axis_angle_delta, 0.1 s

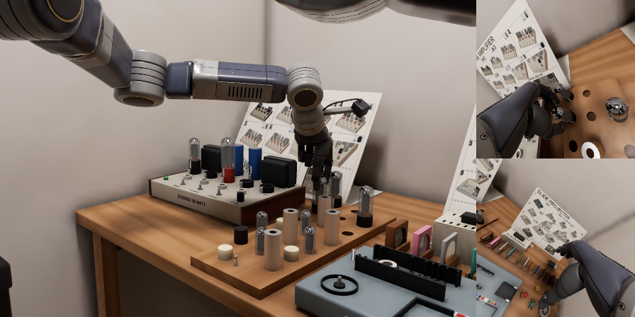R 481 -313 332, 0 0 -100, 100 0 0, 96, tips 15 -12 123, 21 106 124, 4 106 125, -13 107 122, -28 104 102. L 642 151 89, 0 0 -100, -93 -37 0, 38, tips 15 -20 124, 23 -73 126, 6 -73 126, -10 -41 66, -21 -39 60. Base. Camera -147 -355 342, 71 67 -22, 69 -73 0

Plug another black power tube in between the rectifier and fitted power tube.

right position: 0.0 0.0 0.0
left position: 0.0 0.0 -0.2; rotation: 0.36 -0.92 -0.17 0.1; gripper: 3.8; thumb: 0.0 0.0 0.0; index: 0.0 0.0 0.0; middle: 0.0 0.0 0.0; ring: 0.0 0.0 -0.1; little: 0.0 0.0 0.0
base: 0.0 0.0 0.0
